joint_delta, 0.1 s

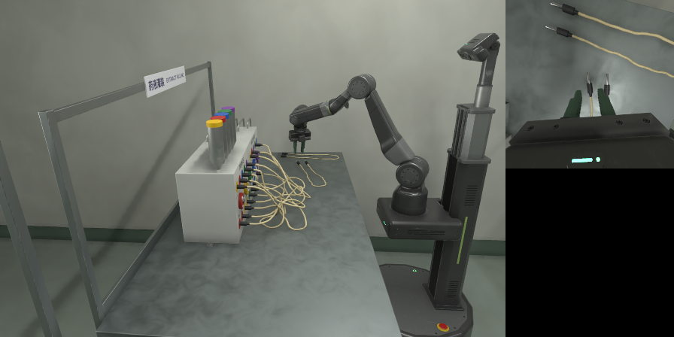R joints 27 41 68 -10 63 50, 551 -366 81, 6 -20 -98, -96 -29 0, 30. Torso joints 340. Base. Camera 566 1484 686, 12 -93 -36, -99 -11 -5

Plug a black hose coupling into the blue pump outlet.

R499508508494486509500 B500500500
